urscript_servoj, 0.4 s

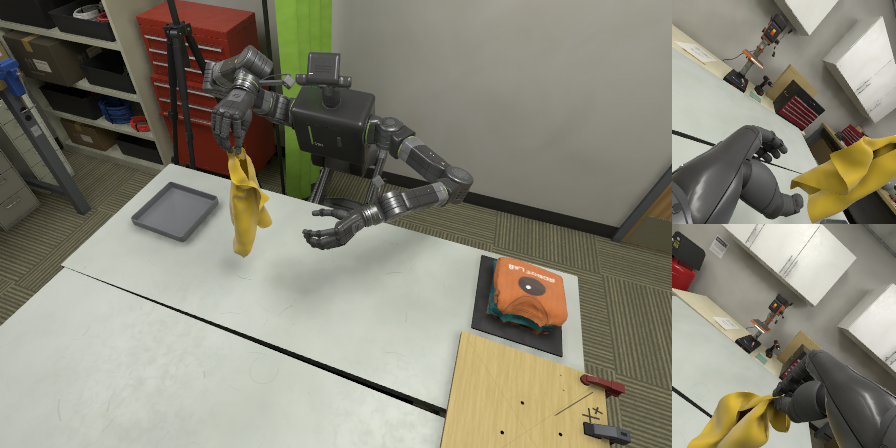R joints 149 16 -86 66 73 -75 49, 661 -41 462, 47 4 -88, 88 8 47, 0, tips 13 38 125, 22 47 124, 2 48 126, -13 47 121, -28 49 109. L joints 103 58 -71 94 116 -26 57, 657 152 269, 9 -98 -17, -100 -9 0, 61, tips 15 -9 125, 21 -84 126, 4 -85 126, -13 -85 122, -28 -87 109. Torso joints 105. Base. Camera 1309 436 1026, -65 -22 -73, -34 94 2
servoj([2.6031, 0.2753, -1.5092, 1.1582, 1.2783, -1.3118, 0.8540]) # right
rq_move(255) # right
set_thumb([0.013, 0.038, 0.125]) # right
set_index([0.022, 0.047, 0.124]) # right
set_middle([0.002, 0.048, 0.126]) # right
set_ring([-0.013, 0.047, 0.121]) # right
set_little([-0.028, 0.049, 0.109]) # right
servoj([1.7953, 1.0098, -1.2468, 1.6459, 2.0271, -0.4468, 0.9947]) # left
rq_move(94) # left
set_thumb([0.015, -0.009, 0.125]) # left
set_index([0.021, -0.084, 0.126]) # left
set_middle([0.004, -0.085, 0.126]) # left
set_ring([-0.013, -0.085, 0.122]) # left
set_little([-0.028, -0.087, 0.109]) # left
set_torso([0.105])
set_base([0.000, 0.000, 0.0000])

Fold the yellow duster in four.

servoj([2.5872, 0.2970, -1.4851, 1.1646, 1.3015, -1.2843, 0.8087]) # right
set_thumb([0.019, 0.072, 0.109]) # right
set_index([0.018, 0.030, 0.116]) # right
set_middle([0.005, 0.039, 0.121]) # right
servoj([1.7803, 0.9926, -1.2174, 1.6201, 2.0671, -0.4784, 0.9545]) # left
rq_move(111) # left
set_thumb([0.015, -0.013, 0.125]) # left
set_index([0.021, -0.081, 0.126]) # left
set_middle([0.004, -0.080, 0.126]) # left
set_ring([-0.013, -0.081, 0.122]) # left
set_little([-0.028, -0.082, 0.109]) # left
set_base([0.000, 0.000, 0.0001])
